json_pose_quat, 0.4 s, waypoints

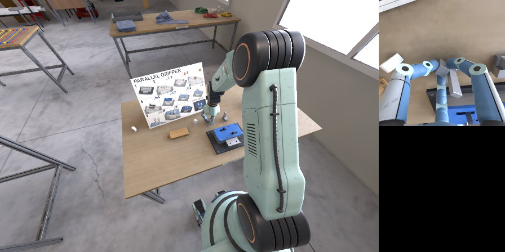R 475 -95 19, -1 1 -100, -62 -78 0, 18, tips 0 -16 145, 16 8 146, -16 8 146. Base. Camera 41 186 658, 55 -19 -81, -32 -95 0
{"arm": {"position": [0.475, -0.095, 0.019], "rotation": [0.002, -0.944, 0.329, 0.003], "gripper": 0.018, "thumb": [0.000, -0.016, 0.145], "index": [0.016, 0.008, 0.146], "middle": [-0.016, 0.008, 0.146]}, "base": [0.000, 0.000, 0.000]}

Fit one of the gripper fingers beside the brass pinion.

{"arm": {"position": [0.429, -0.110, 0.095], "rotation": [0.003, -0.862, 0.507, 0.001], "gripper": 0.003, "thumb": [0.000, -0.012, 0.143], "index": [0.007, 0.005, 0.143], "middle": [-0.008, 0.005, 0.143]}}
